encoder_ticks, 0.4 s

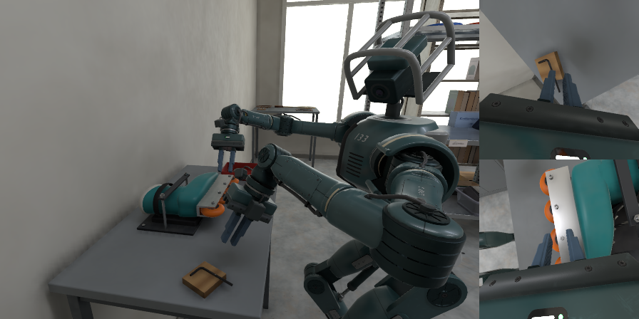R joints 91 21 -74 75 -74 77 -36, 533 20 140, 0 57 -82, 100 1 0, 26. L joints 97 72 -89 126 -114 89 -9, 448 329 83, 45 22 -87, -77 -39 -50, 15. Torso joints 300. Base. Camera 330 831 438, 18 -94 -30, -98 -18 -1
3078,2283,1203,2901,1210,2927,1637,26,3148,2862,1031,3484,754,3063,1940,15,300,0,0,2048

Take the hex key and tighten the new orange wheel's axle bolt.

3079,2283,1203,2901,1210,2927,1637,26,3092,3016,1037,3584,654,3006,2236,15,300,0,0,2048
